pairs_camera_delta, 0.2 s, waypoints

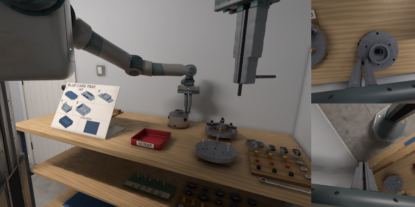R 156 -47 314, -1 98 21, -42 -20 89, 4. L 204 50 1145, -1 98 21, -91 -10 40, 9. Base. Camera 390, 1 -98 -21

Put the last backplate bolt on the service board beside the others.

R: position x=+0 y=+0 z=+0 rotation rx=+0.0 ry=+0.4 rz=+0.0 grip=-4 | L: rotation rx=+0.5 ry=-35.6 rz=-7.8 grip=-9 | base forward=+0 left=+0 turn_left=+0.0
